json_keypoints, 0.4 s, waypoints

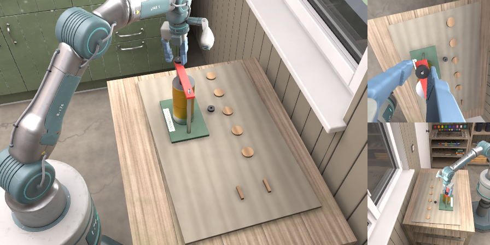R 477 503 256, 7 -2 -100, 95 -30 7, 37. Base. Camera 439 -571 1182, 3 64 -77, 100 -4 0
{"arm": {"points": [468.3, 504.7, 375.4, 449.9, 511.1, 253.6, 503.7, 494.2, 257.7]}, "base": [0.0, 0.0, 0.000]}

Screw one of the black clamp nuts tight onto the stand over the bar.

{"arm": {"points": [471.4, 508.4, 376.3, 452.7, 502.9, 254.6, 506.1, 519.3, 258.5]}}
